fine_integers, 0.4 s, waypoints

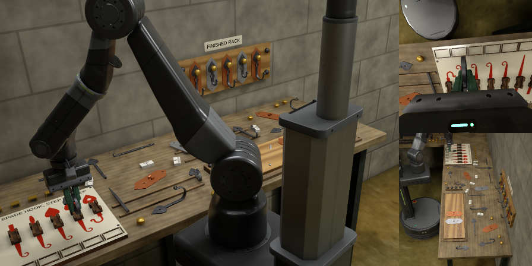R 425 258 926, -1 0 -100, 17 99 0, 9. Base. Camera -518 598 1572, 69 -58 -43, -66 -74 -5
42550,25828,92576,-2625,-31230,-1,856,0,0,0

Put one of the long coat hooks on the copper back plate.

42609,25773,92597,-2615,-31238,-5,22,-376,-2633,0
